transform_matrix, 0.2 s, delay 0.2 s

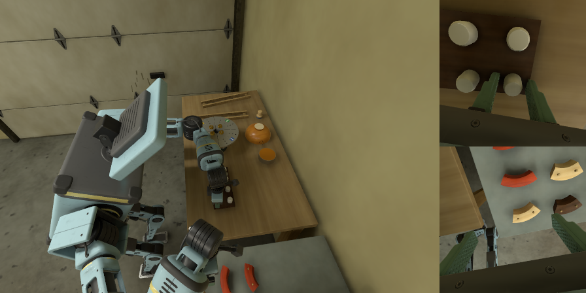R 420 -362 1025, 1 0 -100, 0 -100 0, 110. L 487 -61 833, 0 0 -100, -14 -99 0, 40. Base. Camera 429 -549 1769, 10 66 -74, 99 -15 0
right matrix: 1.000 0.000 0.008 0.420 0.000 -1.000 0.002 -0.362 0.008 -0.002 -1.000 1.025; gripper: 0.110
left matrix: 0.991 -0.136 0.000 0.487 -0.136 -0.991 -0.003 -0.061 0.001 0.003 -1.000 0.833; gripper: 0.040
base: 0.000 0.000 0.000

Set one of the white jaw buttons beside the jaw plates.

right matrix: 1.000 0.000 0.008 0.420 0.000 -1.000 0.002 -0.362 0.007 -0.002 -1.000 1.025
left matrix: 0.991 -0.136 0.004 0.487 -0.136 -0.991 -0.003 -0.062 0.004 0.003 -1.000 0.833; gripper: 0.000
